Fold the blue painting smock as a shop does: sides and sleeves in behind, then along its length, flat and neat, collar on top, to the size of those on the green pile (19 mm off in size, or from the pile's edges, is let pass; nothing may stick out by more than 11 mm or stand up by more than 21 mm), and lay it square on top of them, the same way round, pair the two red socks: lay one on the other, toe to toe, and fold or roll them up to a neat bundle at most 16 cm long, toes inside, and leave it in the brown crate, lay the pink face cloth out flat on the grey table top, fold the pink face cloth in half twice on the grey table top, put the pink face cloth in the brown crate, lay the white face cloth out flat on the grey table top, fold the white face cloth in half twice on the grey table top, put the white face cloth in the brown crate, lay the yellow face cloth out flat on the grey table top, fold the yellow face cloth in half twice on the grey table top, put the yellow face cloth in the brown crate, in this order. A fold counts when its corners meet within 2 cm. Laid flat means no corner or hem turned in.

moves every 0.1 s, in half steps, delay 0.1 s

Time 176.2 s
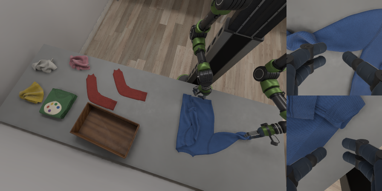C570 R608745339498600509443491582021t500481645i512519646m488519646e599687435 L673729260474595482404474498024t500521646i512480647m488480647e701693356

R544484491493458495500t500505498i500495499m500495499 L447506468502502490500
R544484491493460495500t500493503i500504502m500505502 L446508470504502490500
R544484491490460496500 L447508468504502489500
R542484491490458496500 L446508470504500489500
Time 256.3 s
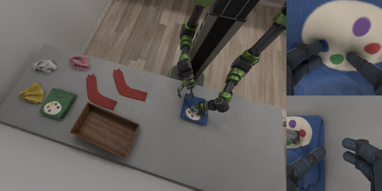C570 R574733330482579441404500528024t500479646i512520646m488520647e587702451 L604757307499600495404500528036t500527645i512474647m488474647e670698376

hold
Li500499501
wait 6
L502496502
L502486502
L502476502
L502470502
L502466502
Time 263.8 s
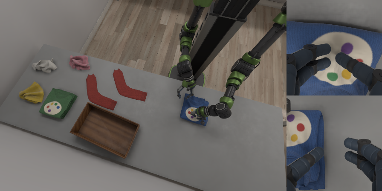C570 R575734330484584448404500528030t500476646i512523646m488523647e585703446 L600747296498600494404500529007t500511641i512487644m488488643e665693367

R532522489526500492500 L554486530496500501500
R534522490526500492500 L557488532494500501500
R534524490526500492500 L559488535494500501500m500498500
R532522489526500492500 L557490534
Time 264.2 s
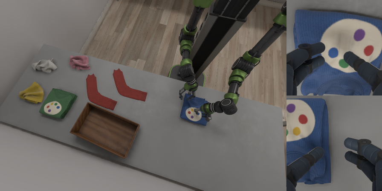C570 R580738328488591461404500528030t500476646i512523646m488523647e583703438 L609744301498600492404500529028t500523645i512478646m488478647e672698376

R531522487524500492500 L549498535496500501500
R528522489521500494500 L538508537
R528524489519500493500 L532514538496500501500
R526524490517500495500 L530514540
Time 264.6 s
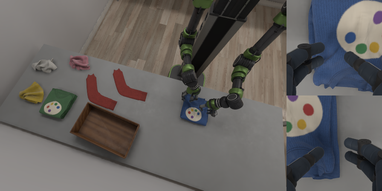C570 R585742326492596473404500528030t500476646i512523646m488523647e582703431 L616744307497599489404500529029t500524645i512477646m488477647e677700382

R528522491517500495500 L530514540496500501500
R526522490517500495500 L526514537
L518510527
R509506497
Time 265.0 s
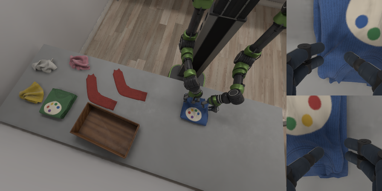C570 R590747325495599484404500528030t500476646i512523646m488523647e582703424 L621747313496599487404500528029t500524645i512477646m488477647e682702391

L503500505
hold
hold
R502508502502500498500t500505500i500496500m500494500 L500508502502500498500t500495500i500504500m500505500
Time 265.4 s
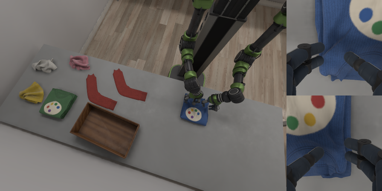C570 R591748324496599486404500528030t500476646i512523646m488523647e582703423 L623747315496599487404500529029t500524645i512477646m488477647e683703393

R502516500504500499500 L500516502504500499500
R502520500507500497500t500505500i500496500m500494500 L498520502506500499500i500504500m500505500
R502522500507500497500t500504500i500495500 L498522502506500499500t500497500i500504500m500504500
R502522500507500497500t500503499i500498500m500497499 L498522502507500497500t500496499m500504499
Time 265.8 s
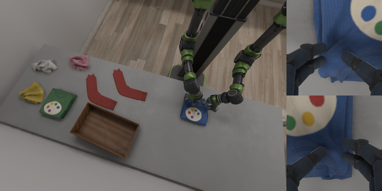C570 R591750324497599489404500528021t500481646i512519646m488518647e582702421 L622750315497599490404500529020t500519645i512481646m488482647e682703392

R502522500506500499500t500507498i500495499m500494498 L498522502507500497500t500498500m500502500
R502518500506500499500t500501500i500499500m500499500 L500518500t500496499i500503499m500504499
R502518502 L500518502t500492497i500506498m500507498
R500516502 L502516502502500500500t500499500i500501500m500501500
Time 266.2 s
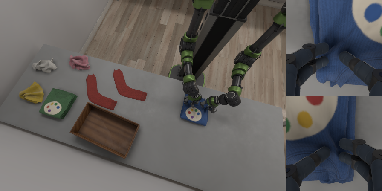C570 R591754324498600493404500528013t500485645i512516646m488514646e582702419 L622754315498600493404500529014t500515645i512484646m488485646e681702390

R500516502 L502516502t500498500i500502500m500502500
R500516500m500501500 L502516500502500498500t500501501m500499501
R500516500502500498500 L500516500
Rt500499500 Lt500501500
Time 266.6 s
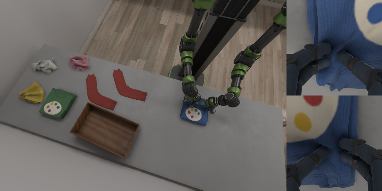C570 R591757324498600494404500528015t500484645i512516646m488515647e582702419 L622757315499600494404500529009t500513644i512487646m488488646e681702389

Lt500501501i500499501
hold
L502502502t500502501m500499500
Ri500500501
R501504504t500498501m500501500
R503504507 L501502506
R504502513 L502502511t500501501
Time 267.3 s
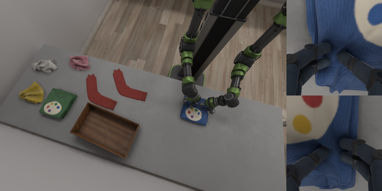C570 R591758324499600495404500528015t500484645i512516647m488516646e582702418 L622758315499600495404500529010t500513645i512486646m488487646e681702389

R504502515 L506502515
R505502519 L507502517
R508504524 L508502524
R509504532 L509502530
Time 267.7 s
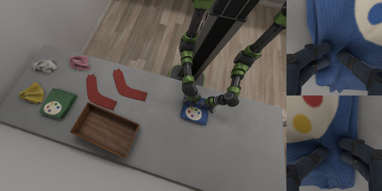C570 R592758326499600495404500528015t500483645i512516647m488516646e582702420 L623758317499600494404500529010t500513645i512486646m488487646e682702391

R510504536 L510502534
R510504538m500501501 L512502537
R510504538 L512502537
R510504536i500500499 L512504539
